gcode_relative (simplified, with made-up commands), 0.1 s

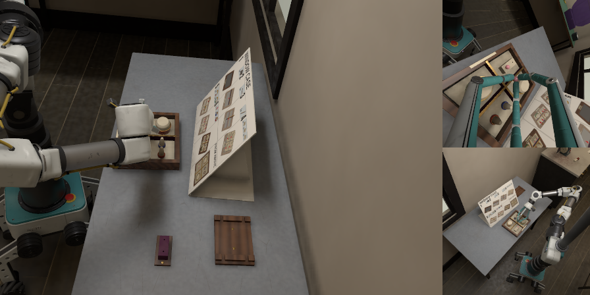R 349 -250 914, 25 72 -64, 93 1 37, 9, tips 0 -12 199, 9 5 199, -9 5 199. Base. Camera 124 -1174 1707, 36 64 -68, 92 -38 12

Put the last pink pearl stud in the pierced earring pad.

G91 G1 X-2.5 Y14.6 Z-1.7 A2.5 B0.0 C-1.8 S0.0
M100 (thumb) 0.0 -2.1 1.1
M100 (index) 2.0 1.8 0.9
M100 (middle) -1.9 0.9 1.0
